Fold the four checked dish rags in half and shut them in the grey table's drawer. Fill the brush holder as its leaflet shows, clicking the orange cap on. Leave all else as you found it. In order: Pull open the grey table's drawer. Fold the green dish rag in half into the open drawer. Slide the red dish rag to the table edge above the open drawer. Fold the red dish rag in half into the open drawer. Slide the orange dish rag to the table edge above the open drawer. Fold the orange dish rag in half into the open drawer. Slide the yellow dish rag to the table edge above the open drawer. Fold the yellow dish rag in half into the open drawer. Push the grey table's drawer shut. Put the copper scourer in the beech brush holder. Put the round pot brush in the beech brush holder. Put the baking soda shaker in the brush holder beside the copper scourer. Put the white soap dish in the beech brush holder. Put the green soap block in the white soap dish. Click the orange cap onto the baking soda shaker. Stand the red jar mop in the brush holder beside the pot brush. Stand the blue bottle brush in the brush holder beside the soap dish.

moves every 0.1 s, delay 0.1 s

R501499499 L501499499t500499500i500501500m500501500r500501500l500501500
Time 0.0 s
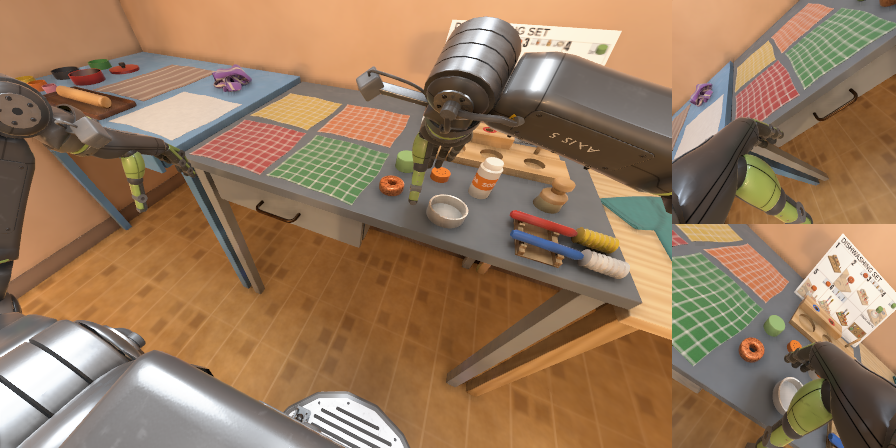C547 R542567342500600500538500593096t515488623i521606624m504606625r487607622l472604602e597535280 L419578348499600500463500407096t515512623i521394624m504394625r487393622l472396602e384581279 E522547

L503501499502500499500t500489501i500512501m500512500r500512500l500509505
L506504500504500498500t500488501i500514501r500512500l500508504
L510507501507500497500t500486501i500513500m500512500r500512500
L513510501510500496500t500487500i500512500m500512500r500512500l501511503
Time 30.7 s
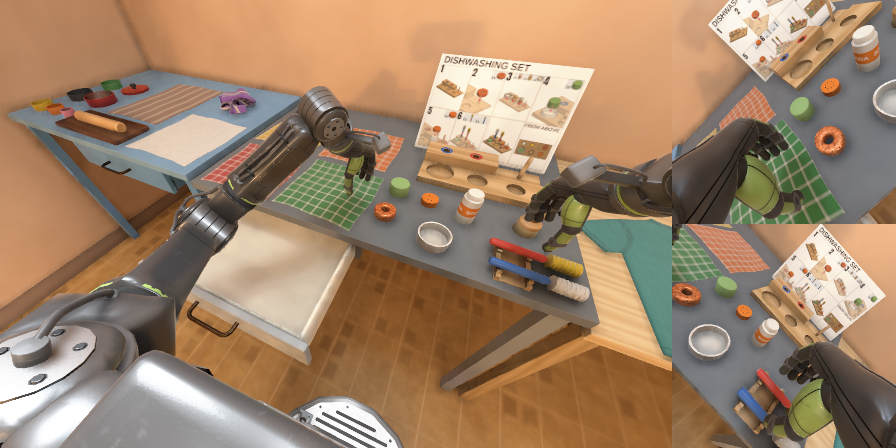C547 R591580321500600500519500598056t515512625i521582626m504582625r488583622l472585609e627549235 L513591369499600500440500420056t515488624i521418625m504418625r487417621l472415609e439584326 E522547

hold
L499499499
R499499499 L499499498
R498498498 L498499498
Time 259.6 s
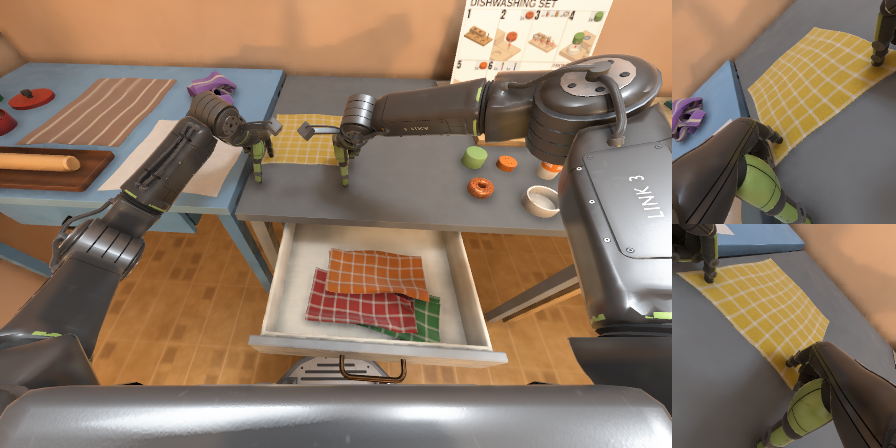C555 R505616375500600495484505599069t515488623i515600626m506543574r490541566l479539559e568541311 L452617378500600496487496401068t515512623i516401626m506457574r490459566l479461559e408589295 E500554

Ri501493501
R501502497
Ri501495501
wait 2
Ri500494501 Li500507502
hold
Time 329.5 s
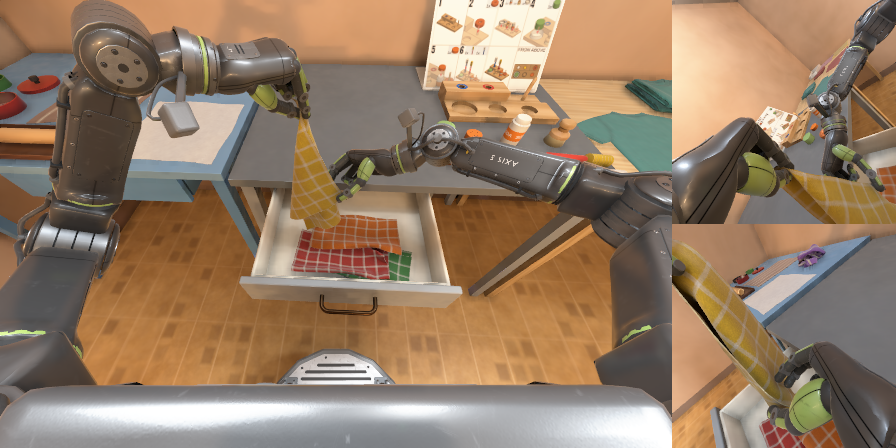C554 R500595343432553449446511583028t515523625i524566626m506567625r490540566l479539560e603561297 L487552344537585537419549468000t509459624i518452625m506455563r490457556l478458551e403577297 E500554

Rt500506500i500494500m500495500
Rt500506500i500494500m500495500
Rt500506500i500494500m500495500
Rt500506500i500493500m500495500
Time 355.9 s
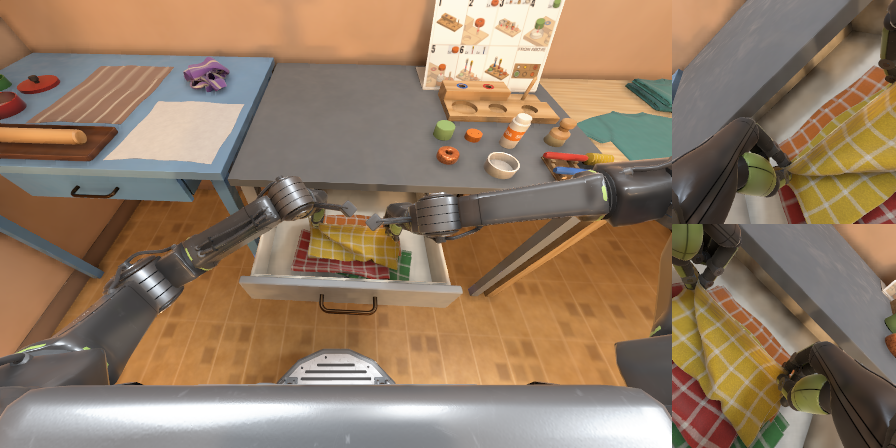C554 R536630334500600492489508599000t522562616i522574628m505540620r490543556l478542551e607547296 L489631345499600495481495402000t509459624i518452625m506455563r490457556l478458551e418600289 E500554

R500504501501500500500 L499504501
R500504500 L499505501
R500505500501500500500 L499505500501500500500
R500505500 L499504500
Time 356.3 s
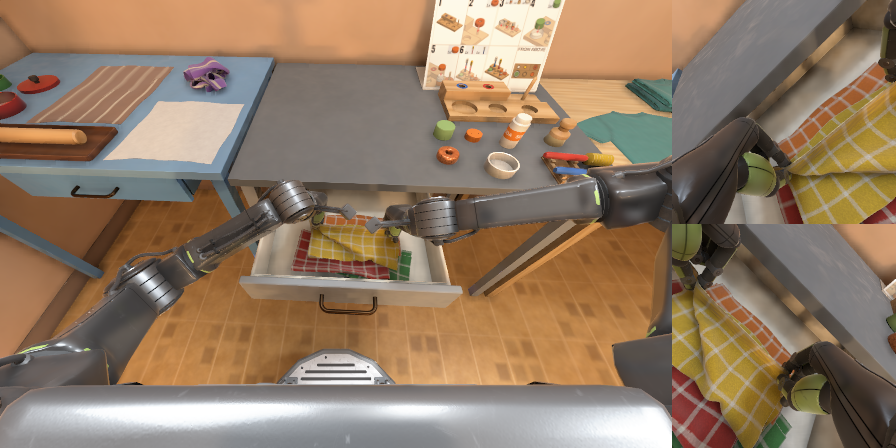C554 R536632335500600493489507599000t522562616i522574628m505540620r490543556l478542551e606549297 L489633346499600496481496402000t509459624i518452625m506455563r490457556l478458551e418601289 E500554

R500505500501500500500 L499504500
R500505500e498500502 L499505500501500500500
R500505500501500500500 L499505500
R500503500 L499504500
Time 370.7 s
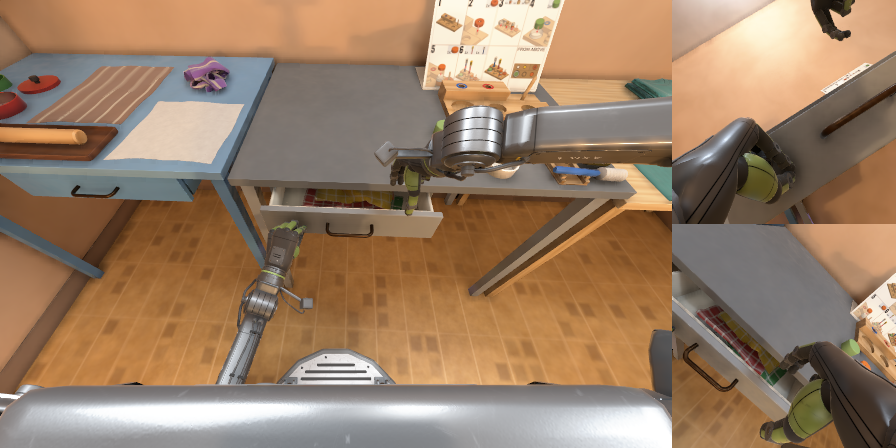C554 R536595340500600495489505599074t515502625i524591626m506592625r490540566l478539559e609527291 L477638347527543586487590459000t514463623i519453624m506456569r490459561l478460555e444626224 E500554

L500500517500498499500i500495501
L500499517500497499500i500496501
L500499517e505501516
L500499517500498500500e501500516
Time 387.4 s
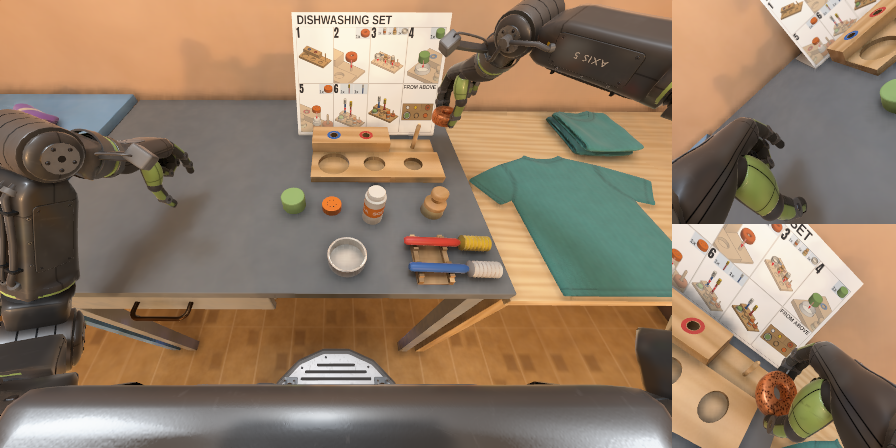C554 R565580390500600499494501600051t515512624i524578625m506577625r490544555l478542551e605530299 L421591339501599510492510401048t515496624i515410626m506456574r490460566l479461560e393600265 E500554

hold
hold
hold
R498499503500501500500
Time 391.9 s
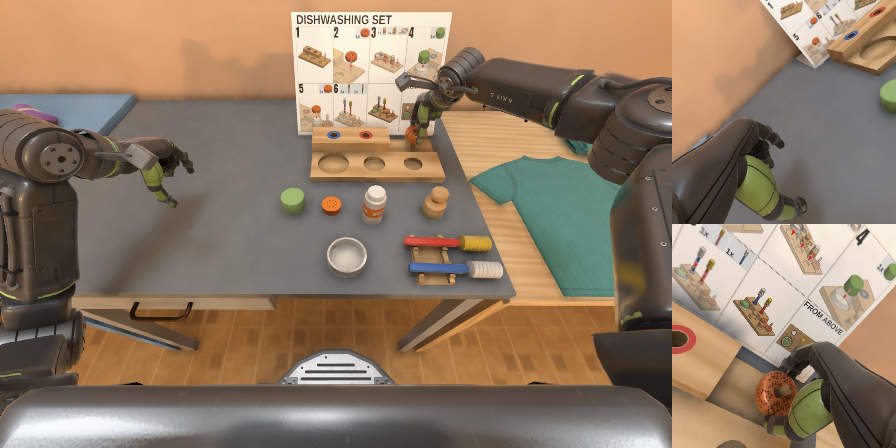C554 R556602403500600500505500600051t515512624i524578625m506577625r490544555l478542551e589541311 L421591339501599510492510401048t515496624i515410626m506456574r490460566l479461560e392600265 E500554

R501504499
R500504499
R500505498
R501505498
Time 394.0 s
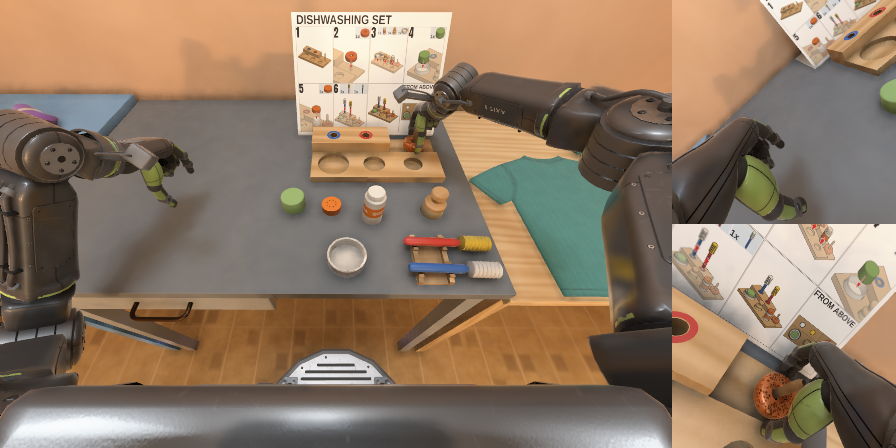C554 R556608403500600500505500600070t516503624i524588626m506588626r490542559l478541553e588544311 L421591339501599510492510401048t515496624i515410626m506456574r490460566l479461560e392600265 E500554

Rr500500504
R500498499r500500502l500500502
R500493499r500500502
R500486499r500500502l501500502
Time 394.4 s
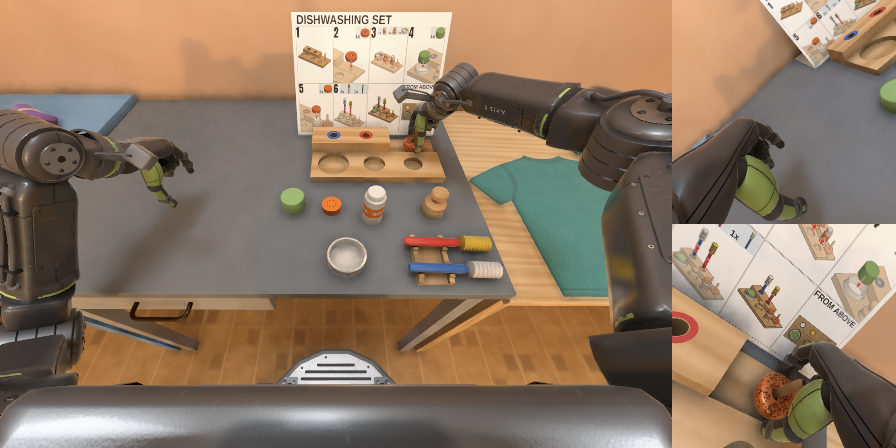C554 R556608403500600500505500600068t515505624i524588626m506588626r490541564l478539557e588544311 L421591339501599510492510401048t515496624i515410626m506456574r490460566l479461560e392600265 E500554

R501480498
R501476498r500499501l500500501
R501471497l500500501
R500468494
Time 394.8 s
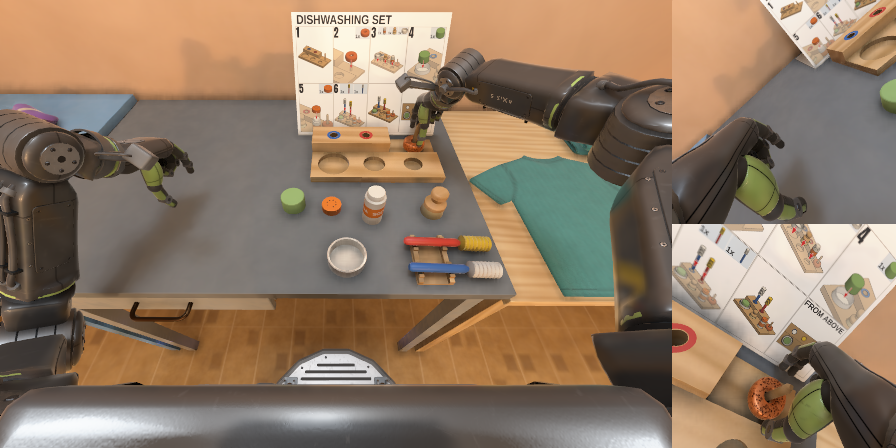C554 R556601403500600500505500600068t515505624i524588626m506588626r490541566l479539559e589541310 L421591338501599510492510401048t515496624i515410626m506456574r490460566l479461560e392600265 E500554

R500473489
R501481485500499500500e510485492
R502489479
R501492473500498500500
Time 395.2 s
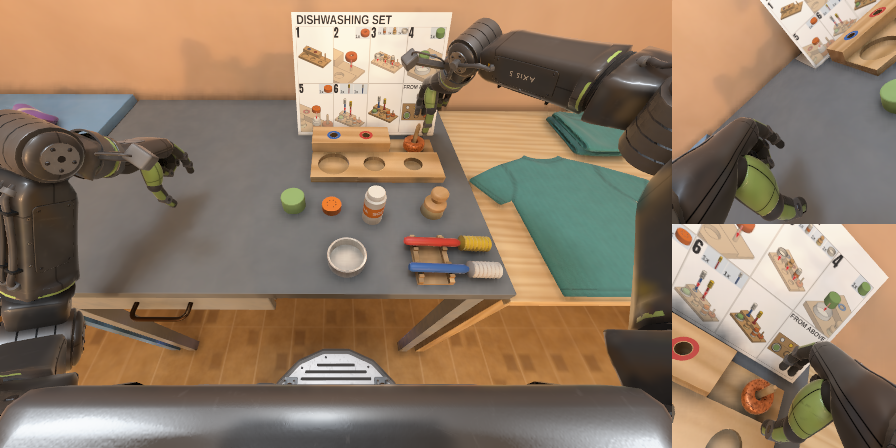C554 R556590399500600500505500600068t515505624i524588626m506588626r490540566l479539559e593534308 L421591338501599510492510401048t515496624i515410626m506456574r490460566l479461560e392600265 E500554

R501494468499498500500
R501495466499498500500
R501497464499497500500
R501498464
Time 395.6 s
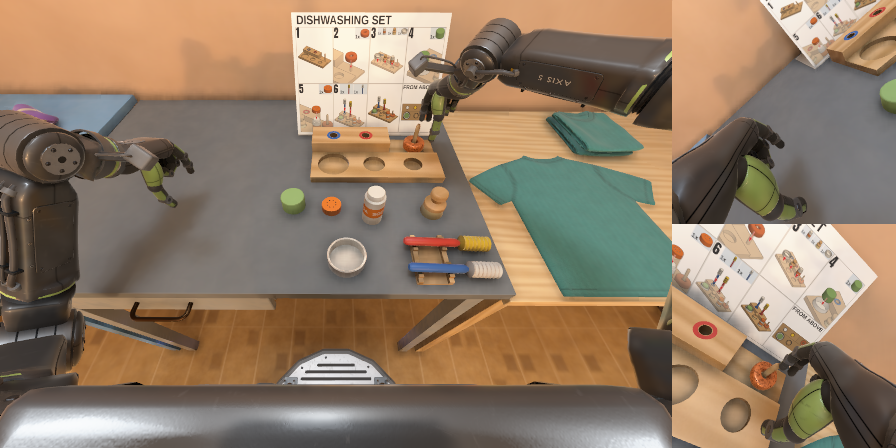C554 R557588387500600500502500600068t515505624i524588626m506588626r490540566l479539559e602531301 L421591339501599510492510401048t515496624i515410626m506456574r490460566l479461560e392600265 E500554

R501498465500498500500
R501499466500498500500
R501500465499498500500
R501501464499498500500
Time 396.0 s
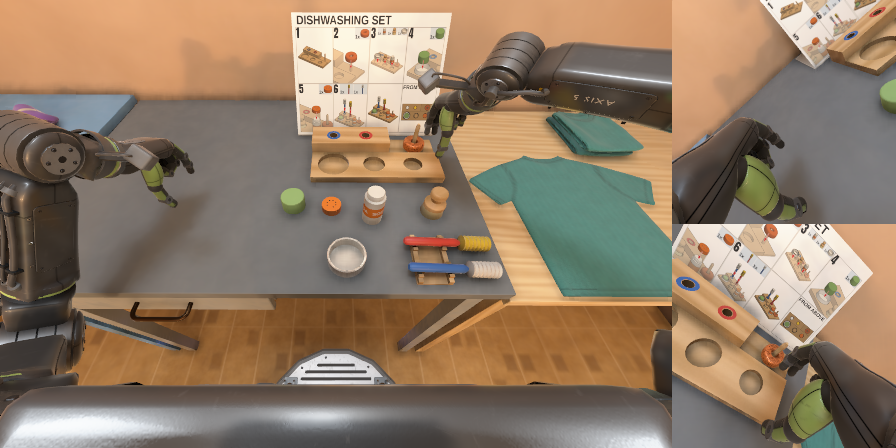C554 R557587372500600501499499600068t515505624i524588626m506588626r490540566l479539559e611530292 L421591339501599510492510401048t515496624i515410626m506456574r490460566l479461560e392600265 E500554

R501501463499498500500e515499481
R501501464499498500500e514499481
R501503467499498500500
R501504471500498500500
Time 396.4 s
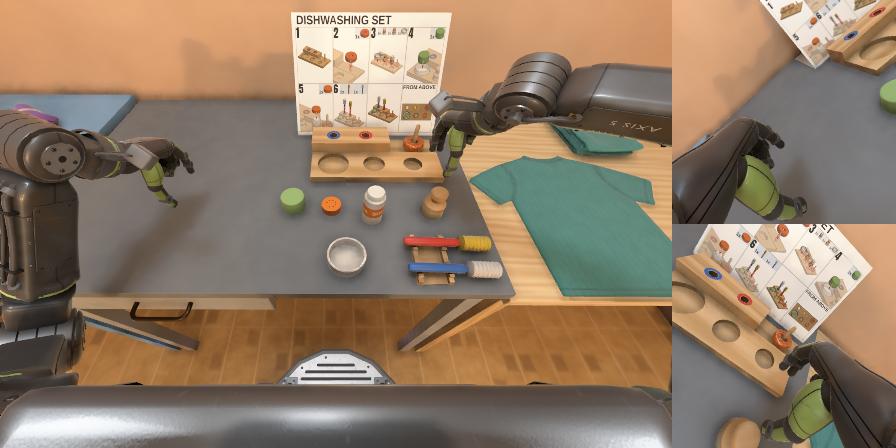C554 R558588357500600500496500600068t515505624i524588626m506588626r490540566l479539559e618530284 L421591339501599510492510401048t515496624i515410626m506456574r490460566l479461560e392600265 E500554

R500504477500498500500
R500505483
R501509489
R501511493
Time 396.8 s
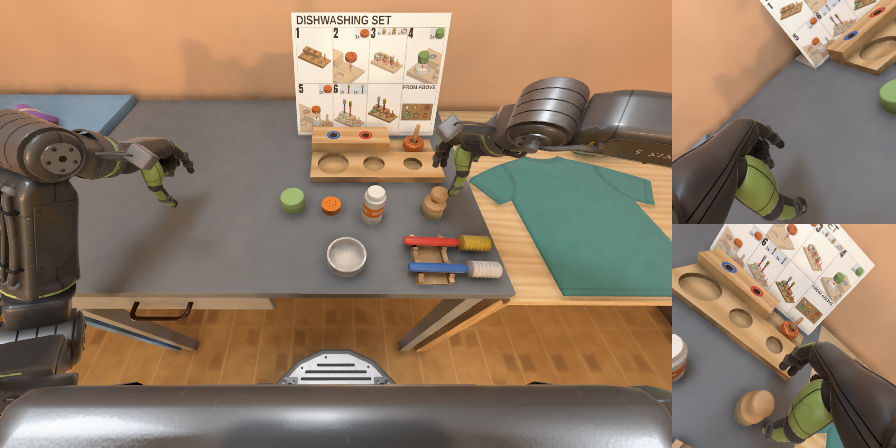C554 R558590347501600500494500600068t515505624i524588626m506588626r490540566l479539559e623532279 L421591339501599510492510401048t515496624i515410626m506456574r490460566l479461560e392600266 E500554

R500507497
R500502498
hold
R500499499
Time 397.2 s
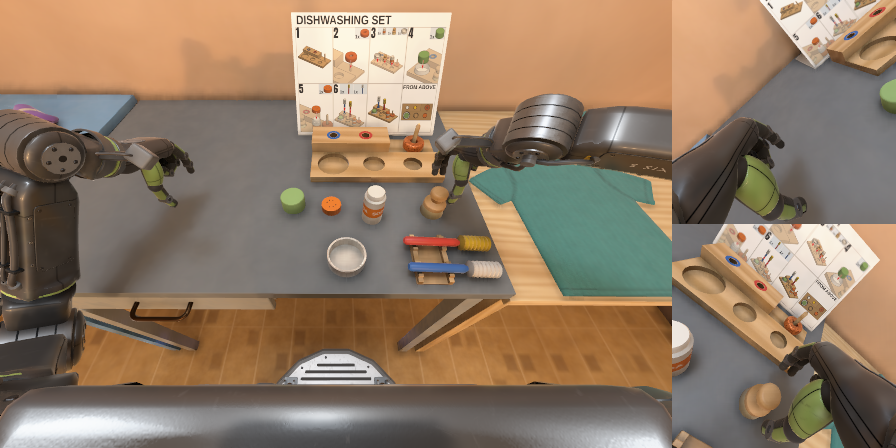C554 R558594345500600500494500600068t515505624i524588626m506588626r490540566l479539559e623534279 L421591339501599510492510401048t515496624i515410626m506456574r490460566l479461560e392600265 E500554

hold
R500501500
R500504500
R500507500
R500510499500499501500
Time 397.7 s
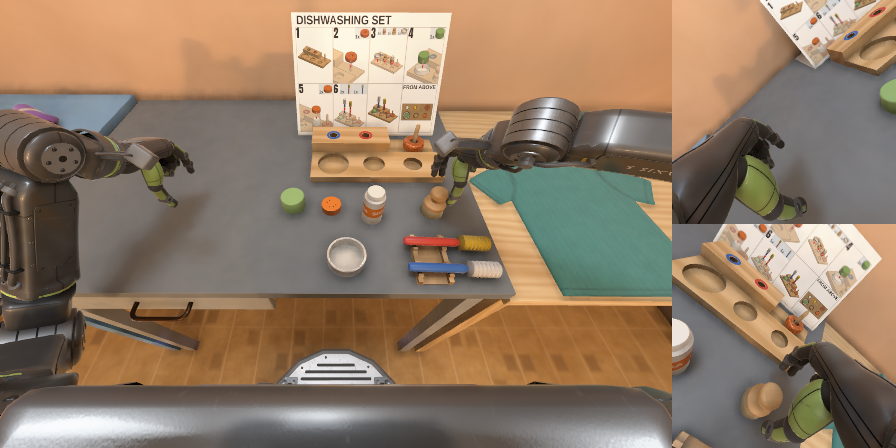C554 R558595346501600500494500600068t515505624i524588626m506588626r490540566l479539559e623534279 L421591339501599510492510401048t515496624i515410626m506456574r490460566l479461560e392600265 E500554

R500511499
R501511500
R500508500
R500505500
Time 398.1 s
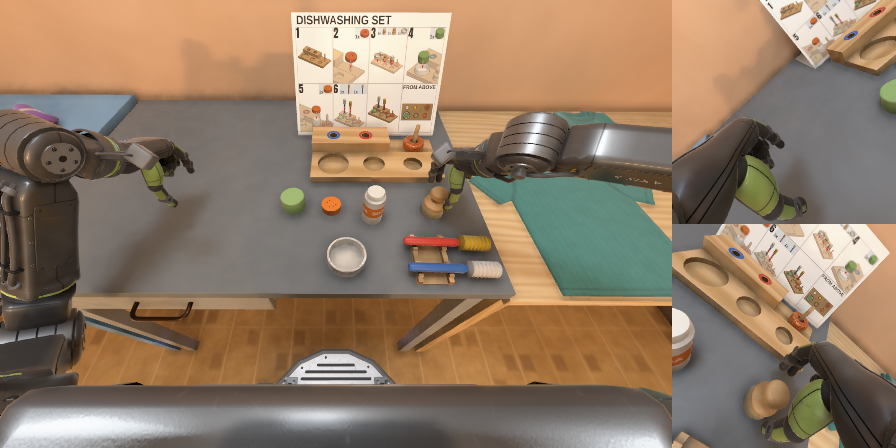C554 R558600346500600500493500600068t515505624i524588626m506588626r490540566l479539559e623536280 L421591339501599510492510401048t515496624i515410626m506456574r490460566l479461560e392600265 E500554

R500502499
R500500499
hold
hold
Rt500512500i500489500m500488500
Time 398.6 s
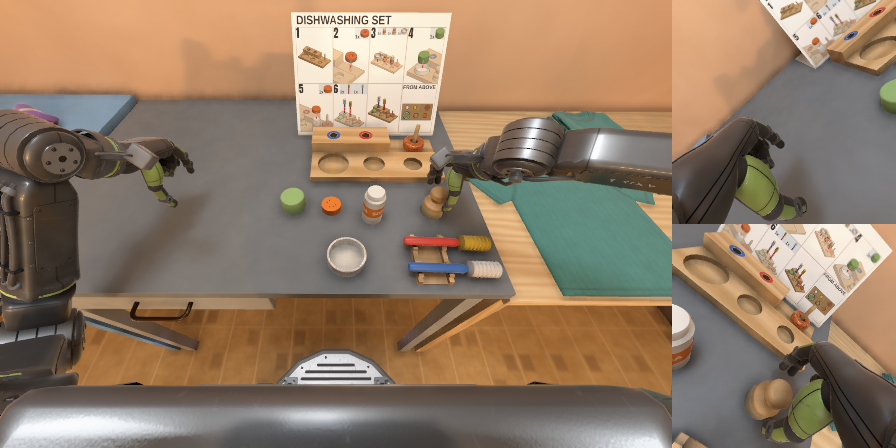C554 R558601346500600500493500600068t515505624i524588626m506588626r490540566l479539559e623537280 L421591339501599510492510401048t515496624i515410626m506456574r490460566l479461560e392600265 E500554

hold
Rt499511500i500490500m500488500
Rt499510500i500487500m500487500
Rt500509500i500488500m500489500
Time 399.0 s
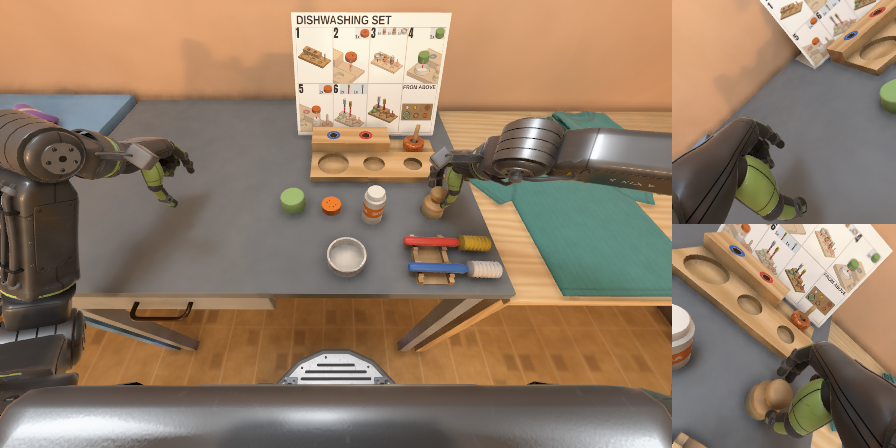C554 R558601346500600500493500600043t515518625i524576626m506575626r490540566l479539559e623537280 L421591339501599510492510401048t515496624i515410626m506456574r490460566l479461560e392600265 E500554

Rt500509500i500493500m500494500
Rt501503499i499498499m500499499
Rt501511497i499494498m500496497r500501498l500500498
Rt502519495i498490497m500492496r500500497
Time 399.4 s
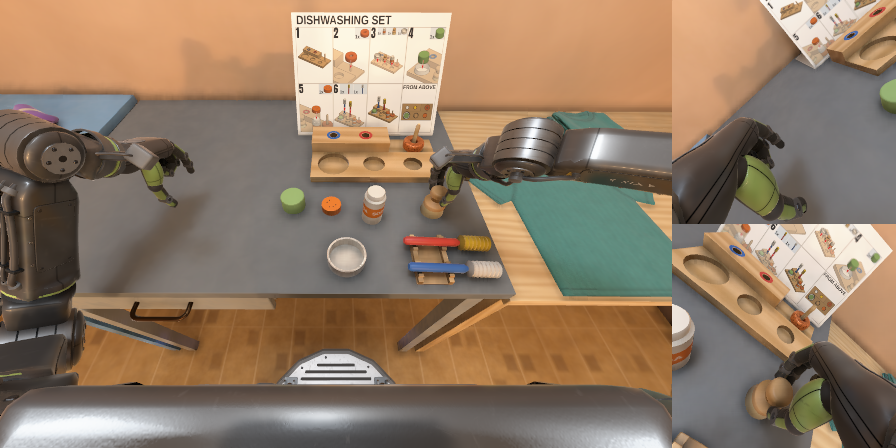C554 R558601346500600500493500600032t515521625i524569626m506568626r490540566l479539559e623537280 L421591339501599510492510401048t515496624i515410626m506456574r490460566l479461560e392600265 E500554

Rt502520495i499489497m500491497r500500497l501500497
Rt501518495i498488497m500491498r500500497
Ri499488497m500492498r500500497l501501498
Rr500500497l500501498
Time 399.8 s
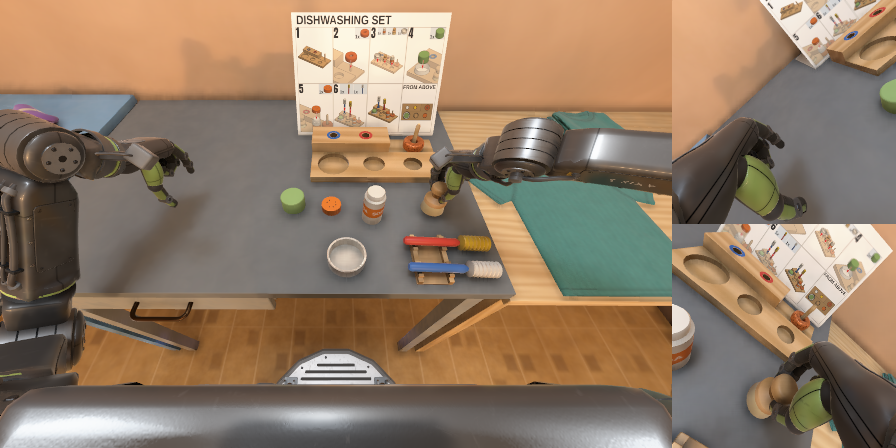C554 R558601346500600500493500600020t515529623i523565625m506563624r490540562l479539556e623537280 L421591339501599510492510401048t515496624i515410626m506456574r490460566l479461560e392600265 E500554

Rr500500497l500500498
Rt501516495i498490497m499493498r500500497l500500498
R500496499
R499491500i498491498r499501498l500501498
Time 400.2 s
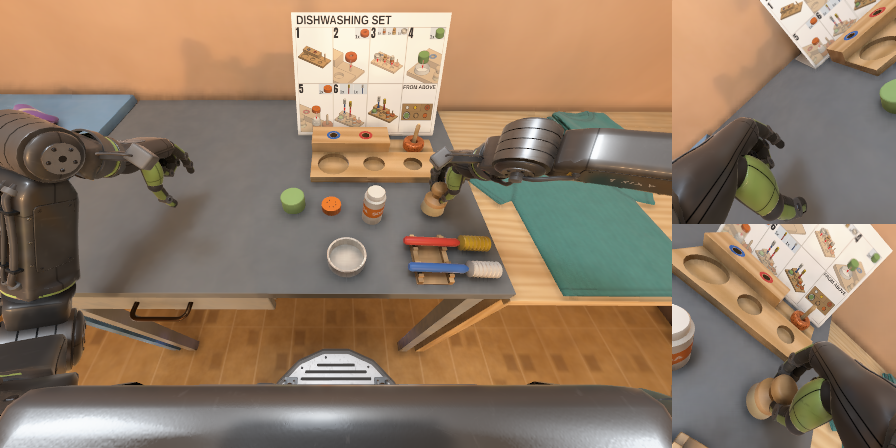C554 R558601346500600500493500600020t515528623i524564625m506562624r491540558l479540553e623537280 L421591339501599510492510401048t515496624i515410626m506456574r490460566l479461560e392600265 E500554

R497485502t501515496m500494498e498492501
R496482504e495489503
R494483506t501512497m500495499r500501499l500501499
R492486509t501510498i499493498m500496499
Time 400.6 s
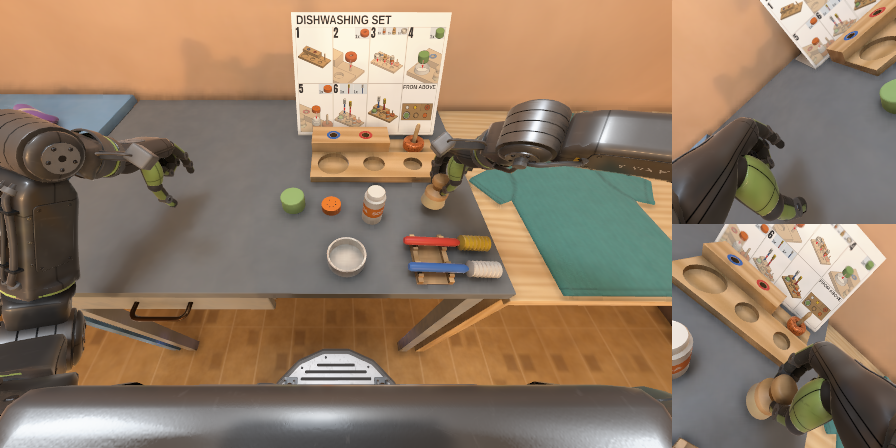C554 R557596347500600500493500600020t515528623i524564625m506562624r490541557l478541552e622534280 L421591339501599510492510401048t515496624i515410626m506456574r490460566l479461560e392600265 E500554

R489488513501500500500t500509498i499494498m500498499r500502499
R486490515t500507498i499495498
R483492517501499500500t500506499i499496499m500499500
R482493519t501508499i499494499
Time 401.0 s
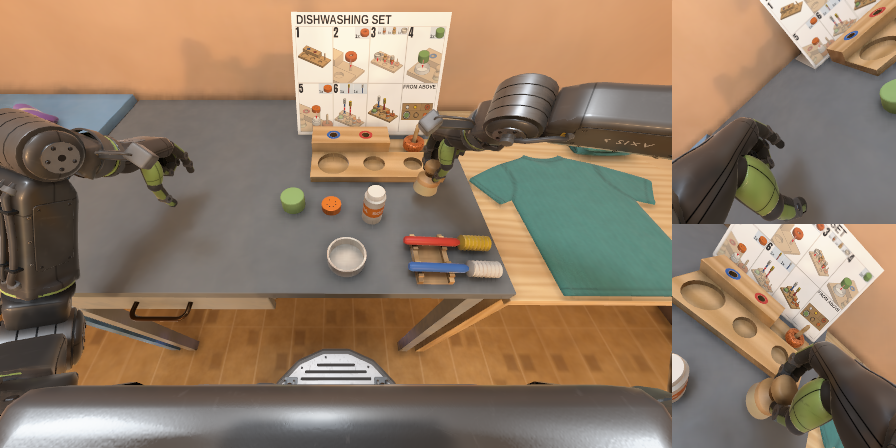C554 R552591354500600500493500600021t514528623i524564625m506562624r490543556l478542551e618530285 L421591339501599510492510401048t515496624i515410626m506456574r490460566l479461560e392600266 E500554

R482494520t501513497i499492498m500496499
R482495520501500500500
R483497519t501511497m500494498
R483498519501499500500t501508498i499493498m500496499
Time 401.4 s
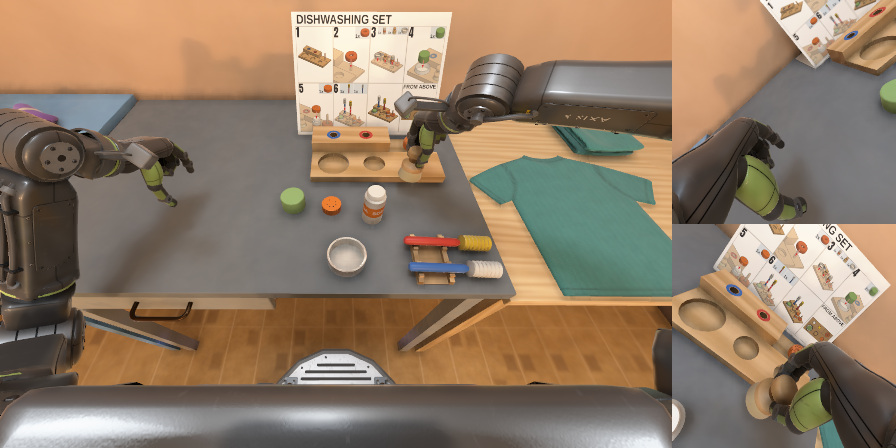C554 R544589362500600501492499600021t514528624i524564625m506562625r490543556l478542551e610528293 L421591339501599510492510401048t515496624i515410626m506456574r490460566l479461560e392600265 E500554

R483500519t501506499i499494499
R482501519501499500500t501506499m500498500e479498516
R482501519t500505499i500495499
R483502519502499500500t500504499i500496499m500499500r500500501l501499501
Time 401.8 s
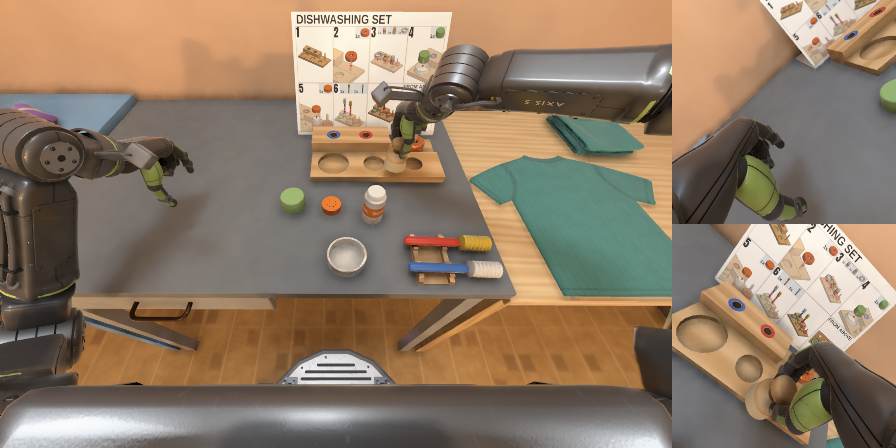C554 R536590371500600502490498600021t514527624i524564626m506562625r490543556l478542551e601528300 L421591339501599510492510401048t515496624i515410626m506456574r490460566l479461560e392600265 E500554

R484503518t500503500m500501500r500499502l501499502
R486503516501499500500t501502500i499497499r500499503l501499503
R488505513t501502500r500499504l500499503
R491508510501499501500t501502500i499498500m500499500l500499503
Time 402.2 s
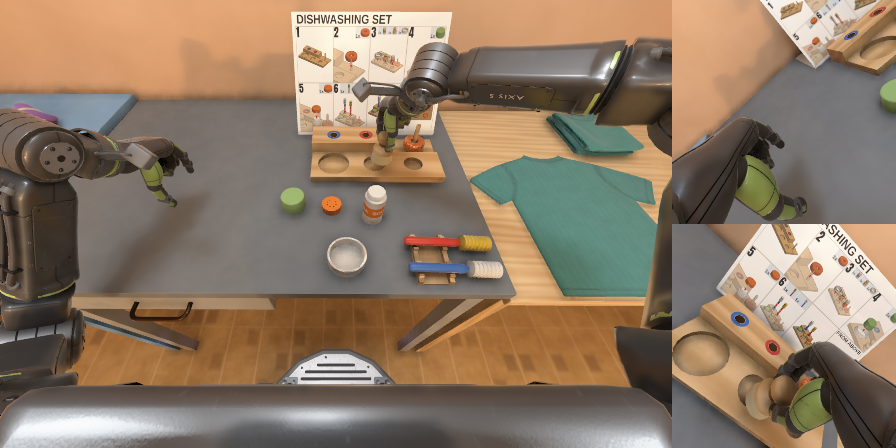C554 R529592379500600502489498599023t514526624i524564625m506563625r490542559l479541554e593529306 L421591339501599510492510401048t515496624i515410626m506456574r490460566l479461560e392600265 E500554

R493509507t501501500r500499503
R496510505i500498500l501500502
R498508503r500499502
hold
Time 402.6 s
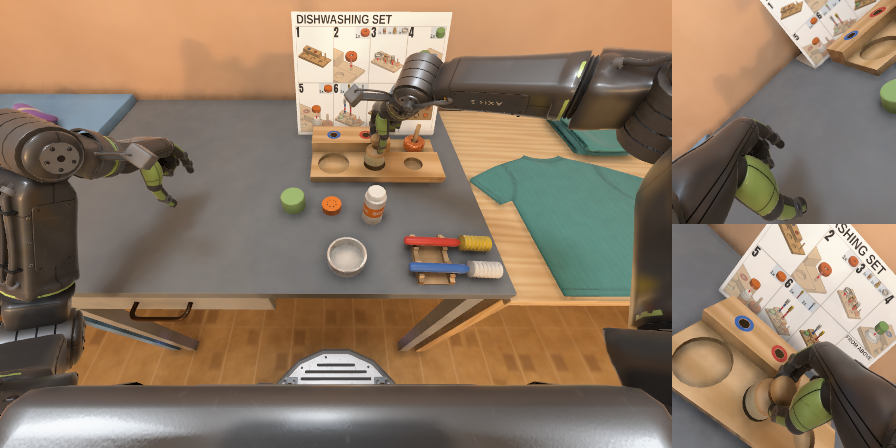C554 R526596382500600503488497599023t515525625i524564626m506562625r490541562l479540557e589532309 L421591339501599510492510401048t515496624i515410626m506456574r490460566l479461560e392600265 E500554

Rr500500501l500499501
Rr500500501
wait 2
Rl500500501
R502499499r500500501
hold
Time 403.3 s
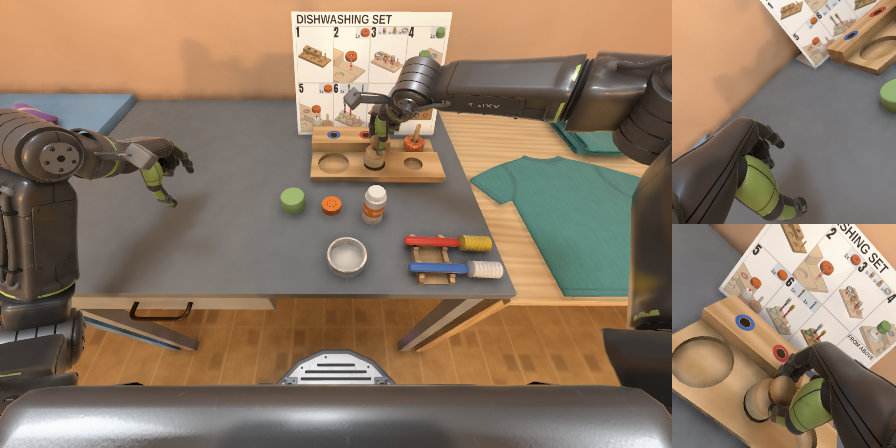C554 R526597382500600503488497599023t515525625i524564626m506562625r490540564l479539558e588533309 L421591339501599510492510401048t515496624i515410626m506456574r490460566l479461560e393600265 E500554

hold
Rt500501500
hold
R501499499
R501501499
R502503499
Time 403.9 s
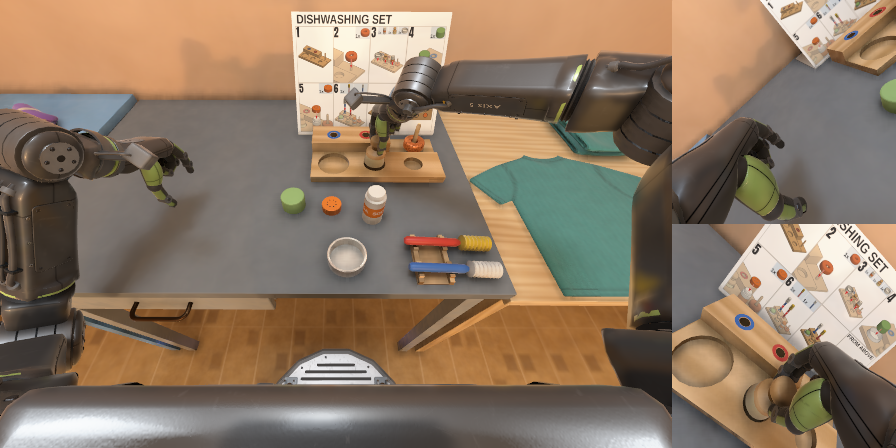C554 R526597382500600503488497599024t515524625i524564626m506562625r490540565l478539559e589533309 L421591339501599510492510401048t515496624i515410626m506456574r490460566l479461560e393600265 E500554

R502503499
R501503499
R501503499
R501504499
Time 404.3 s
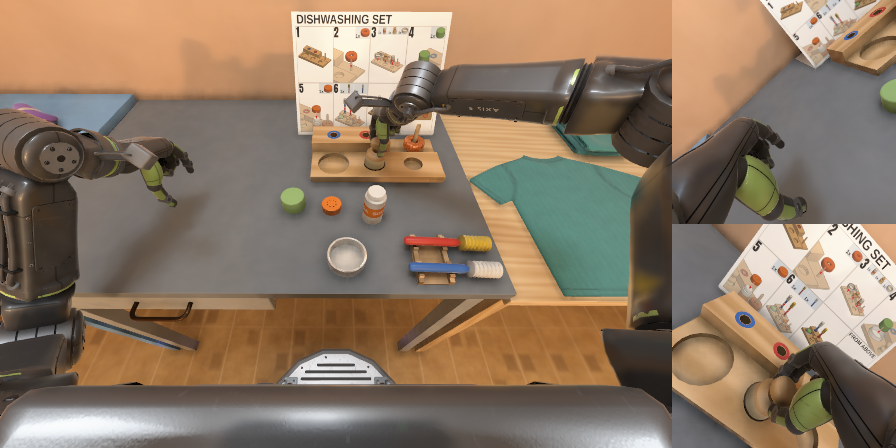C554 R527598382500600503488497599024t515524625i524564626m506562625r490540565l478539559e589534309 L421591339501599510492510401048t515496624i515410626m506456574r490460566l479461560e392600265 E500554

R501504499
R501504499
R500503499
R500503499
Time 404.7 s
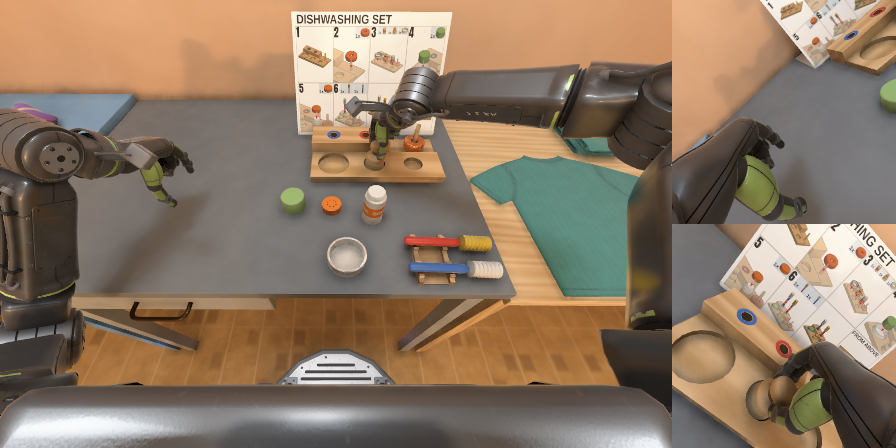C554 R527601382499600503488497599024t515524625i524564626m506562625r490540565l478539559e589535310 L421591339501599510492510401048t515496624i515410626m506456574r490460566l479461560e393600265 E500554

hold
hold
R501499499
hold
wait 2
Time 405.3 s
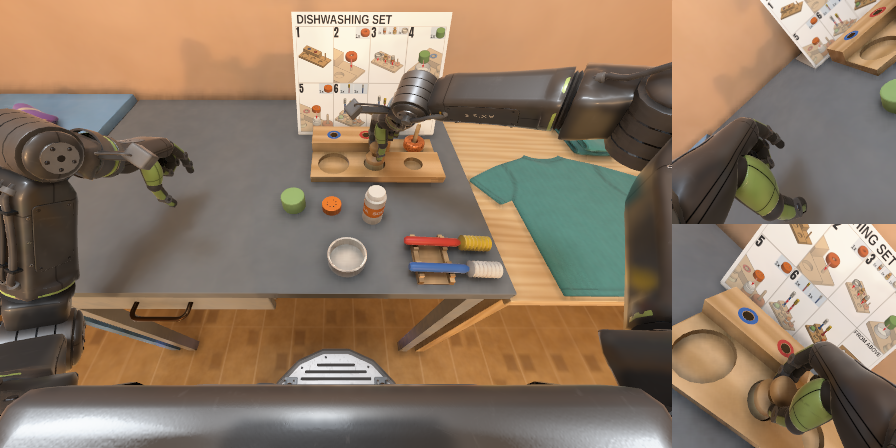C554 R526601382500600503488497599024t515524625i524564626m506562625r490540565l478539559e588535310 L421591339501599510492510401048t515496624i515410626m506456574r490460566l479461560e393600265 E500554

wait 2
R502499499t500501500i500499500
Rt500501500i500499500
R501498499t500498500i500502500m500502500
Rt500496500i500504500m500504500
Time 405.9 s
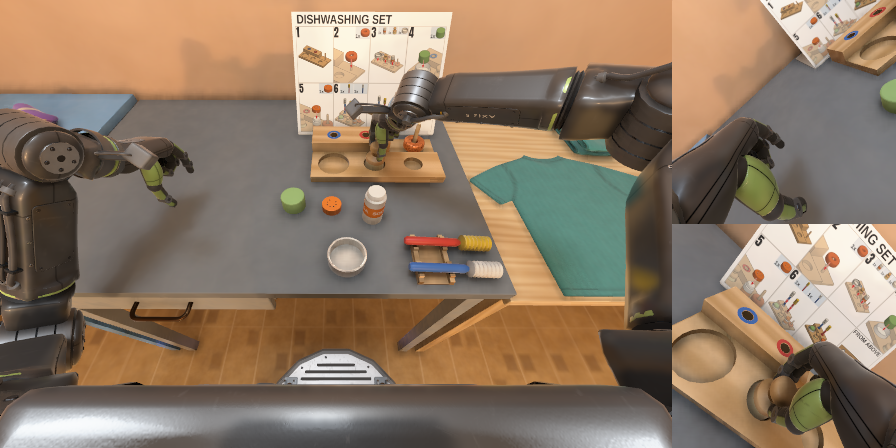C554 R527601382500600503488497599024t514524625i524564626m506562625r490540565l478539559e589535310 L421591339501599510492510401048t515496624i515410626m506456574r490460566l479461560e393600265 E500554

Rt500491500i500512500m500512500
Rt500485499i500519499m500520500r500500501
Rt501490499i499515499m500516500l500500501
R501499499i499507500
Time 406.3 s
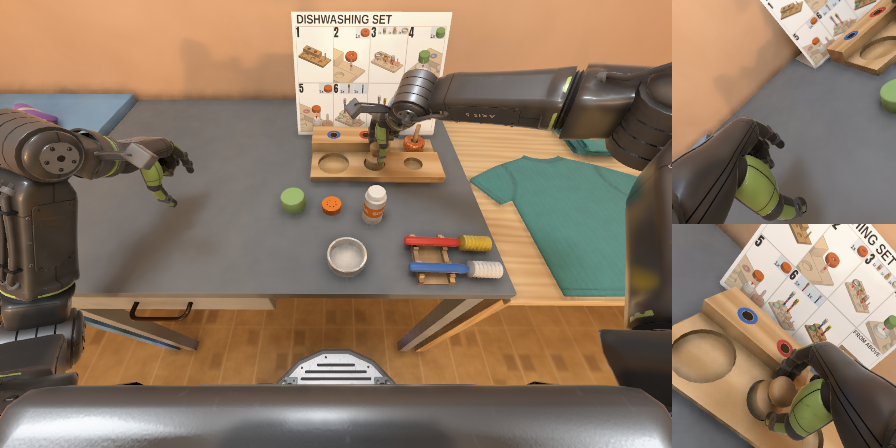C554 R527601382500600503488497599052t514512625i524580626m506578625r490540565l478539559e589535310 L421591339501599510492510401048t515496624i515410626m506456574r490460566l479461560e393600265 E500554

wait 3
Rt500501501
hold
R501498499t500501500
hold
hold
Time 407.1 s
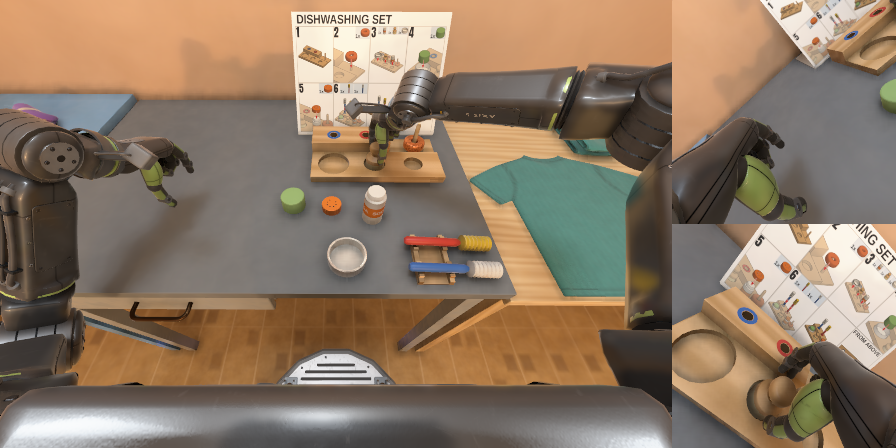C554 R527601382500600503488497599058t515510625i523583626m506583625r490540566l478539560e589535310 L421591339501599510492510401048t515496624i515410626m506456574r490460566l479461560e393600265 E500554

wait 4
R500494499t500493500i500507499m500507500
R500487499
R500481499i500505500
R500478497
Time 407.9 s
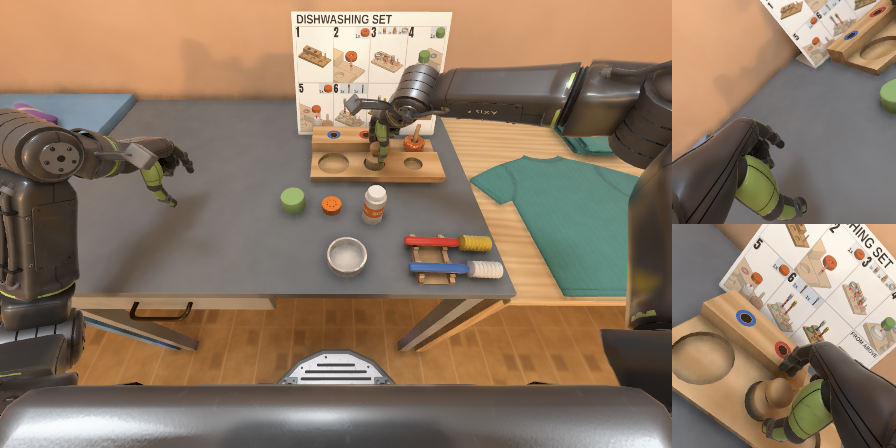C554 R526599382500600503488497599068t515506624i523589625m506589625r490540566l478539560e589534309 L421591339501599510492510401048t515496624i515410626m506456574r490460566l479461560e392600265 E500554

R499475492t500499500
R499477486
R499482480
R498490476499499499500
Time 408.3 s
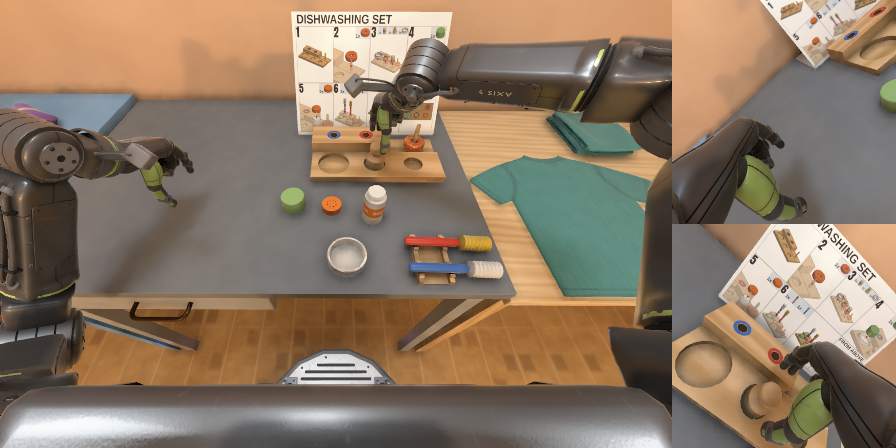C554 R526589379500600504488496599072t515503624i523590626m506590625r490540566l478539560e590529307 L421591339501599510492510401048t515496624i515410626m506456574r490460566l479461560e393600265 E500554

R497494472498499499500
R496495470498498500500
R496496469
R497498469499499500500
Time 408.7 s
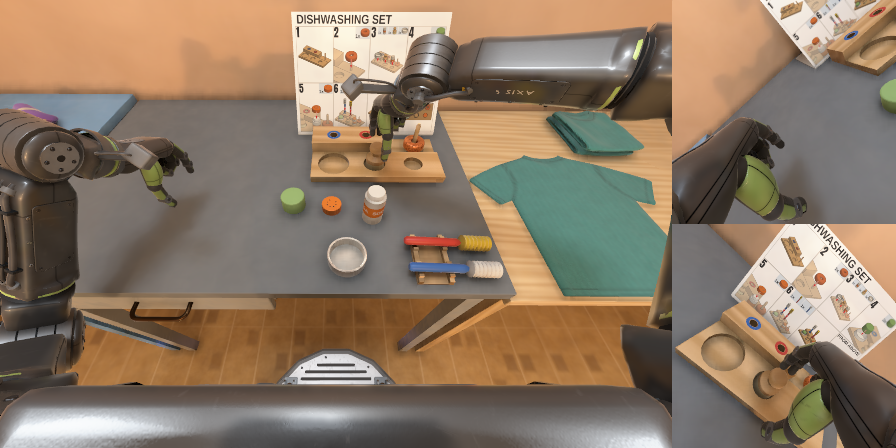C554 R525586368500600502487498599072t515503624i523590626m506590625r490540566l478539560e594526304 L421591339501599510492510401048t515496624i515410626m506456574r490460566l479461560e392600265 E500554

R497499470499499500500
R497500470499499500500e505493494
R497502470499499500500
R498503471499499500500
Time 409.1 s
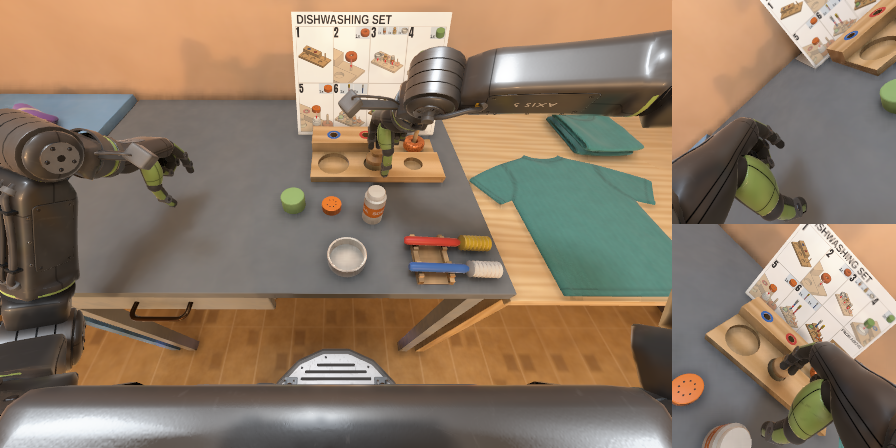C554 R523586355500600501485499599072t515503624i523590626m506590625r490540566l478539560e597524302 L421591339501599510492510401048t515496624i515410626m506456574r490460566l479461560e392600265 E500554

R498504474499499500500
R498505477
R499505481
R500503486
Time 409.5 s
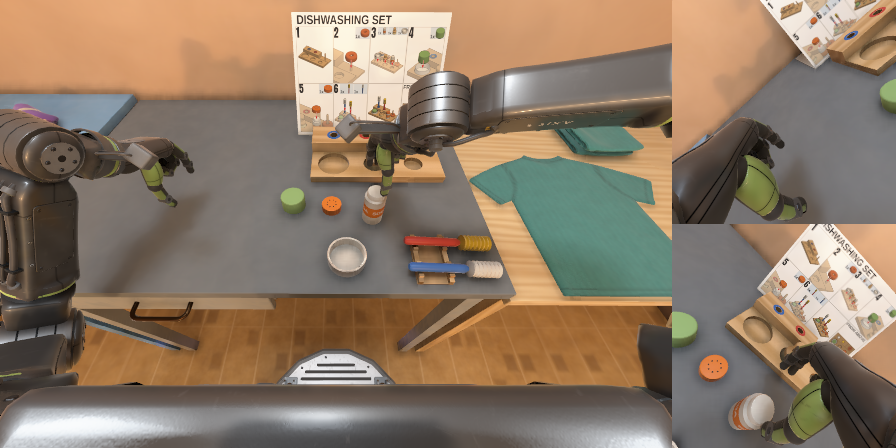C554 R522588344500600501484499599072t515503624i523590626m506590625r490540566l478539560e599523300 L421591339501599510492510401048t515496624i515410626m506456574r490460566l479461560e393600265 E500554

R500501491499499500500
hold
hold
hold
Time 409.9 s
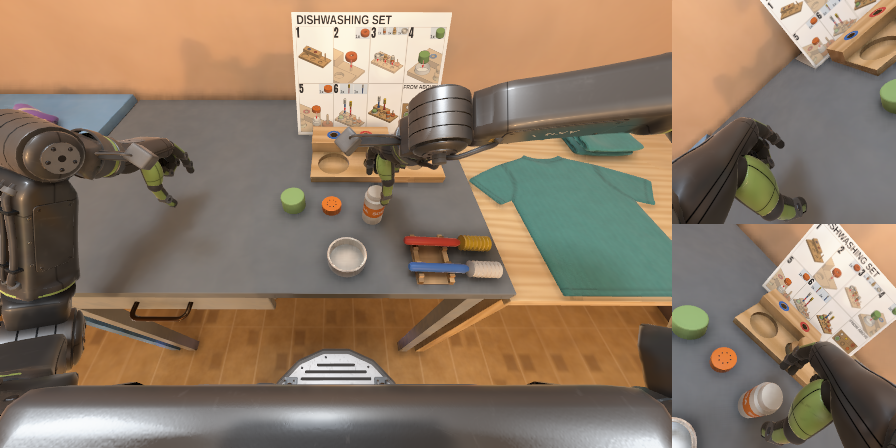C554 R522589340500600500483500599072t515503624i523590626m506590625r490540566l478539560e600523300 L421591339501599510492510401048t515496624i515410626m506456574r490460566l479461560e393600265 E500554

R500502499
R500506499
R501511499
R501513499
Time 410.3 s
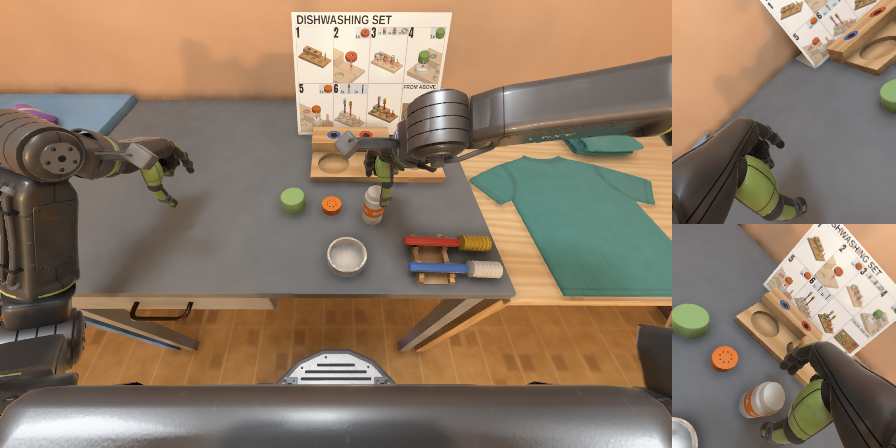C554 R522591340500600500483500599072t515503624i523590626m506590625r490540566l478539560e599524300 L421591339501599510492510401048t515496624i515410626m506456574r490460566l479461560e393600265 E500554

R501515500
R501515500
R501515499
R501514499e498505503
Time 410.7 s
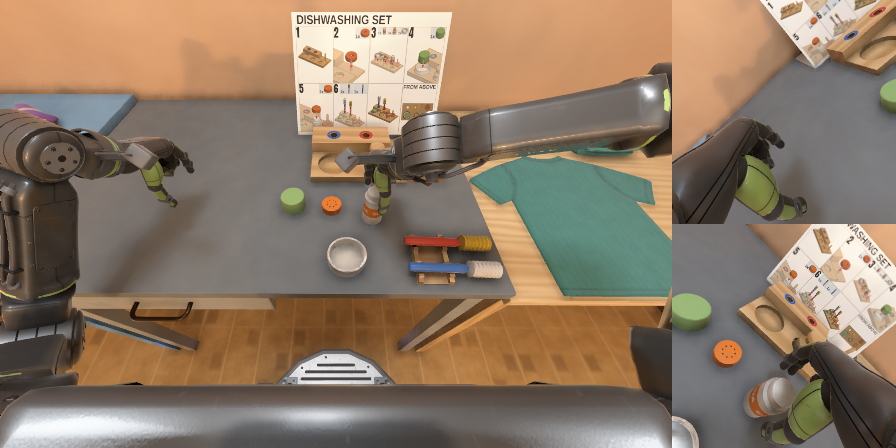C554 R522598341500600500483500599072t515503624i523590626m506590625r490540566l478539560e599528302 L421591339501599510492510401048t515496624i515410626m506456574r490460566l479461560e393600265 E500554

R501511499
R501507499
R500503499
hold
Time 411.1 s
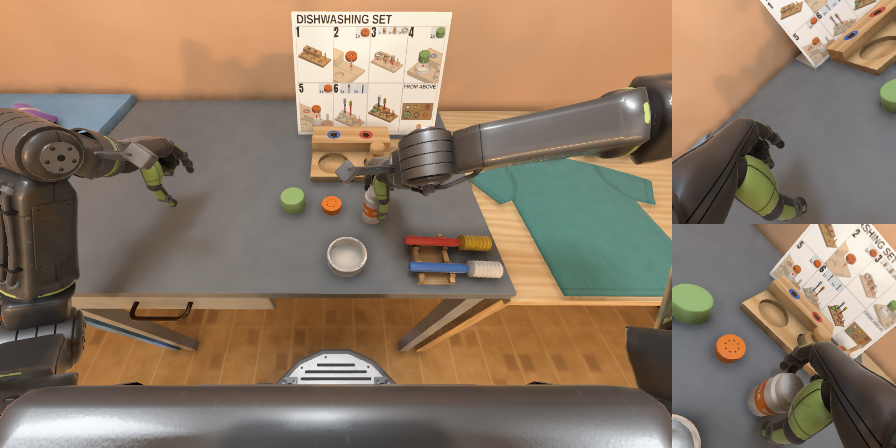C554 R522602341500600500483500599072t515503624i523590626m506590625r490540566l478539560e598529303 L421591339501599510492510401048t515496624i515410626m506456574r490460566l479461560e392600266 E500554

hold
hold
Rt500513500i500489500m500488500
hold
Rt500512500i500490500m500488500
